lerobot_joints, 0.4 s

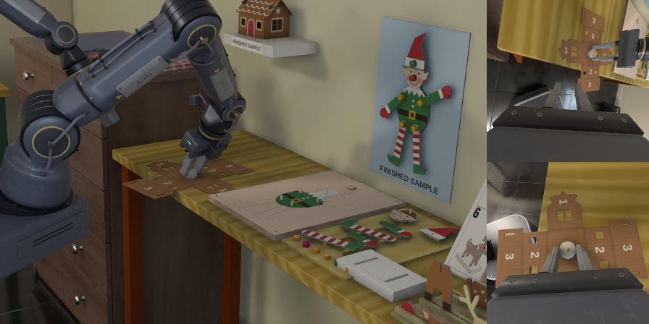R joints 42 37 26 101 -4 40 -93, 474 -258 22, 15 50 -85, 96 -29 0, 33. L joints -15 32 14 110 0 26 9, 422 -56 123, 13 -53 -84, -31 -83 47, 28. Torso joints 368. Base. Camera -999 -1220 629, 83 46 -32, 50 -87 3
{"right_j1.pos": 42.0, "right_j2.pos": 37.2, "right_j3.pos": 26.3, "right_j4.pos": 101.0, "right_j5.pos": -4.2, "right_j6.pos": 40.4, "right_j7.pos": -93.0, "right_grip.pos": 30, "left_j1.pos": -15.4, "left_j2.pos": 32.2, "left_j3.pos": 13.8, "left_j4.pos": 110.4, "left_j5.pos": 0.0, "left_j6.pos": 26.0, "left_j7.pos": 9.1, "left_grip.pos": 26, "t1.pos": 367.7, "forward.pos": 0.0, "left.pos": 0.0, "turn_left.pos": 0.0}

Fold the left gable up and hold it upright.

{"right_j1.pos": 39.5, "right_j2.pos": 36.4, "right_j3.pos": 24.8, "right_j4.pos": 101.3, "right_j5.pos": -5.3, "right_j6.pos": 40.0, "right_j7.pos": -90.6, "right_grip.pos": 41, "left_j1.pos": -15.3, "left_j2.pos": 32.3, "left_j3.pos": 13.9, "left_j4.pos": 110.4, "left_j5.pos": 0.0, "left_j6.pos": 25.9, "left_j7.pos": 9.1, "left_grip.pos": 26, "t1.pos": 367.9, "forward.pos": 0.1, "left.pos": 0.1, "turn_left.pos": 0.0}
